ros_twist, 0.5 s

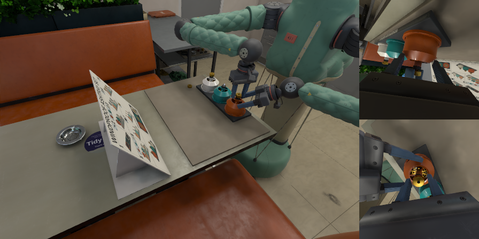R 611 35 867, 0 0 -100, 92 -38 0, 42. L 601 55 838, 45 -70 -56, 84 55 0, 73. Base. Camera 1242 450 1351, -43 -60 -68, -82 57 1

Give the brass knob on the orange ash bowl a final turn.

right_twist: {linear: {x: 0.000, y: 0.000, z: 0.000}, angular: {x: 0.00, y: 0.00, z: -0.05}}
right_gripper: {position: 0.018}
left_twist: {linear: {x: 0.000, y: 0.000, z: 0.000}, angular: {x: 0.00, y: 0.00, z: 0.00}}
left_gripper: {position: 0.072}
cmd_vel: {linear: {x: 0.000, y: 0.000}, angular: {z: 0.000}}
